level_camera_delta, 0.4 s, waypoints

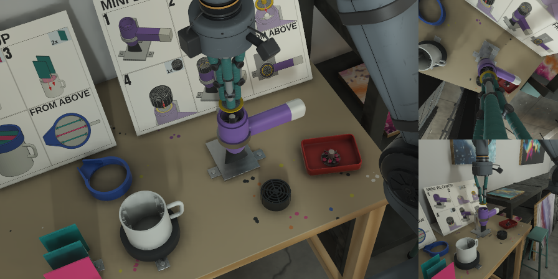R -31 727 662, 1 100 0, -4 0 100, 11. Camera 938, -7 79 61, 100 9 0

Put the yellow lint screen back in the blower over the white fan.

R499522501504500505489
